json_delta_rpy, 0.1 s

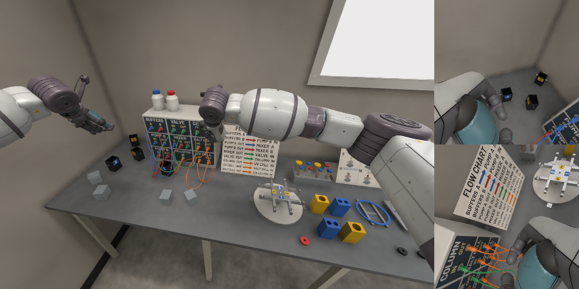R 771 13 1160, 61 59 -53, 1 -68 -74, 7, tips 25 39 133, 26 78 136, 8 54 92. L 781 423 1186, 38 -45 -81, -37 -88 31, 6, tips 24 -39 133, 26 -77 135, 9 -54 93. Base. Camera 152 -6 1537, 81 -6 -58, -7 -100 0

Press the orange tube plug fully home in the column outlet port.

{"right": {"position": {"x": 16.9, "y": -7.4, "z": -14.0}, "rotation": {"roll": 1.4, "pitch": 2.2, "yaw": -2.5}}}
